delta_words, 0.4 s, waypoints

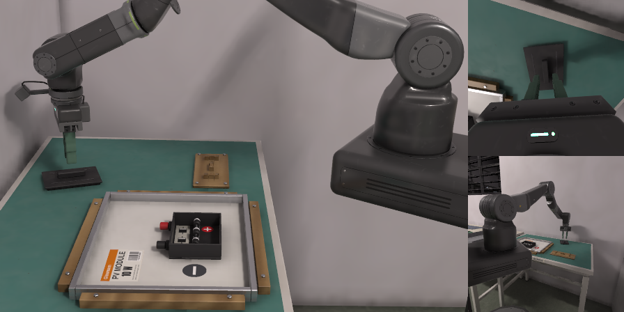R -340 508 1261, 0 100 0, -35 0 94, 26. Camera 1299, 1 37 93, 100 -3 0

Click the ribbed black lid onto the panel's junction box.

R left 1 down 33 near 1 tipaway 0
